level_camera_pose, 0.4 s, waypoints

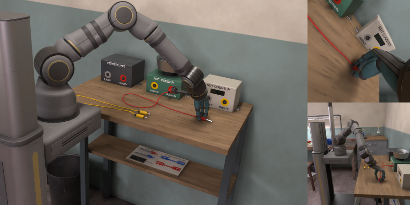R 224 568 1193, 9 99 -6, 56 0 83, 13, tips 13 26 104, 17 52 106, 4 51 106. Base. Camera 1381, 3 40 92, 100 -7 0
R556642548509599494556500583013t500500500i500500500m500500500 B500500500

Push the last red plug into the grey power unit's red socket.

R556642548508599494556501583000t501508498i500494498m500497498
